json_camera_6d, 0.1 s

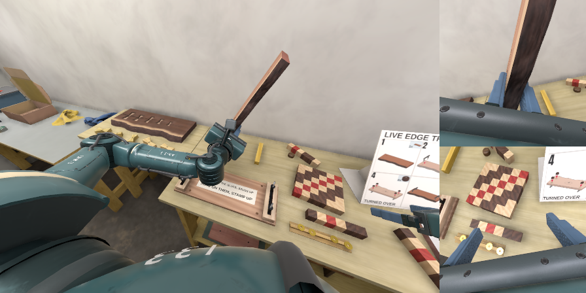R 493 179 407, -5 16 99, 100 -4 6, 110. L 49 -71 496, 34 -59 73, 83 56 7, 22. Base. Camera 575, 0 -75 -66
{"right": {"position": [0.493, 0.179, 0.407], "rotation": [-0.048, -0.987, 0.156, 0.998, -0.040, 0.055], "gripper": 0.110}, "left": {"position": [0.049, -0.071, 0.496], "rotation": [0.448, -0.583, -0.678, 0.828, 0.556, 0.071], "gripper": 0.022}, "base": [0.000, 0.000, 0.000]}

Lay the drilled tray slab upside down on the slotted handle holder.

{"right": {"position": [0.493, 0.180, 0.406], "rotation": [-0.048, -0.987, 0.156, 0.998, -0.040, 0.055], "gripper": 0.110}, "left": {"position": [0.044, -0.058, 0.490], "rotation": [0.565, -0.473, -0.676, 0.752, 0.633, 0.185], "gripper": 0.000}, "base": [0.000, 0.000, 0.000]}
